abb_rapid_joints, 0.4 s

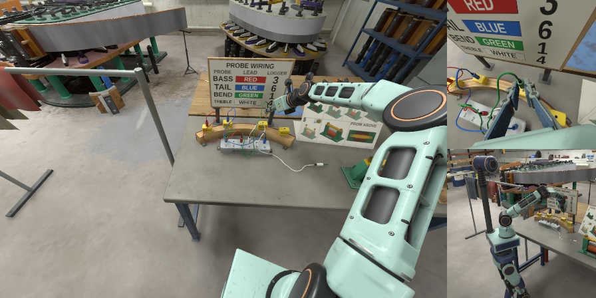R joints 20 57 46 76 -19 23 -35, 765 199 197, 50 48 -72, 73 -69 5, 15. Torso joints 436. Base. Camera -6 163 711, 62 24 -74, 35 -94 0
MoveAbsJ [20.1,56.9,46.3,76.2,-19.0,22.9,-34.7], vmax, fine, tool0;
g_MoveTo 14.7;
Set_torso [436.2];
Set_base [0.0,0.0,0.0];

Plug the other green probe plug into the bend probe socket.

MoveAbsJ [21.0,62.2,49.2,74.4,-21.5,22.5,-34.7], vmax, fine, tool0;
g_MoveTo 0.0;
Set_base [-0.1,-0.1,0.0];
